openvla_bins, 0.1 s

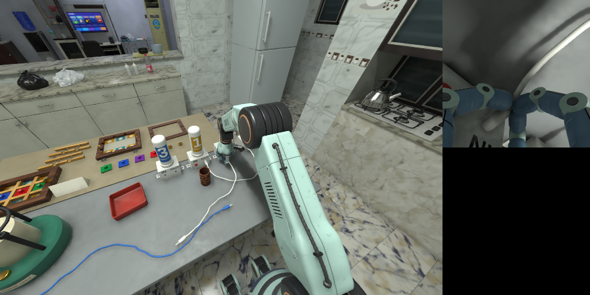R 24 76 865, 0 73 68, -74 46 -49, 1, tips 0 -13 133, 3 3 132, -7 5 132. Base. Camera 678, 0 -73 -68

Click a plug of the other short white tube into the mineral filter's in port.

128 129 128 128 133 133 0 128 115 134 146 138 140 114 136 138 128 128 128
